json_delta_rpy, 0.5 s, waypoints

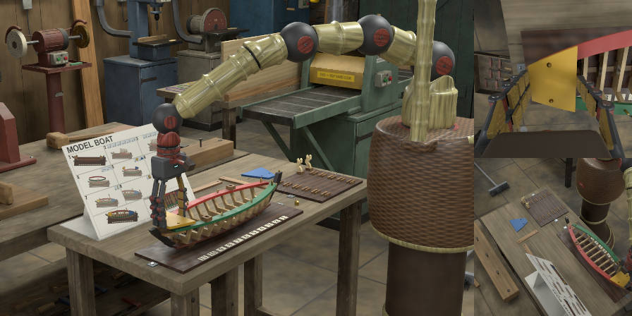R 458 691 110, 0 -1 -100, 1 -100 1, 74. Camera -837 1945 828, 62 -73 -29, -77 -64 0

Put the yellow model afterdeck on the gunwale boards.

{"arm": {"position": {"x": -0.5, "y": 0.2, "z": -4.9}, "grip": 0.49}}
